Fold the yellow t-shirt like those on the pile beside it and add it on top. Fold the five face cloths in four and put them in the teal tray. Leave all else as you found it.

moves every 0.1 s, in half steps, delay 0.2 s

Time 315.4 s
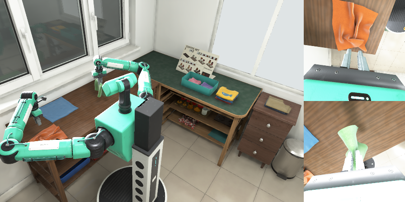C537 R404753639500600500586500551008e494721656 L325759519501600499579499438019e338720428

B497490500
B494478500
B491465501
B488454500
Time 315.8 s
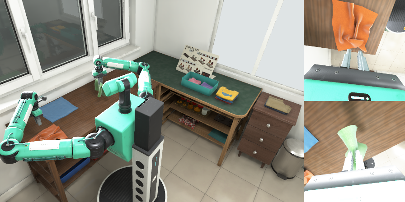C537 R406753640501600500586499551008e497721659 L326759520501600500579499438019e342721431

L505498504499500502500 B486446500
B485442500
B485440500
B485442500
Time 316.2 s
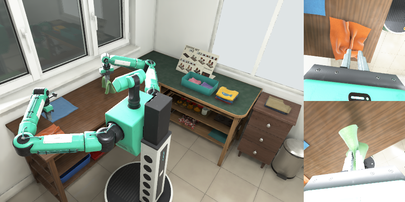C537 R422753656500600500586500551008e514721675 L343759535500600499579499438019e358720446

R501498498 L501498498 B486447500
B488454500
B491464500
B494476500
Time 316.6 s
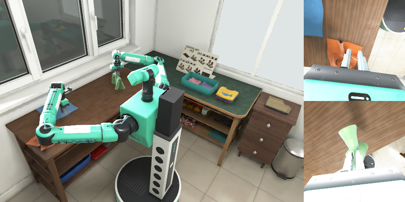C537 R441754673500600499586500551008e532721691 L362758553500600499579499438019e376721463

B497489500
hold
hold
hold
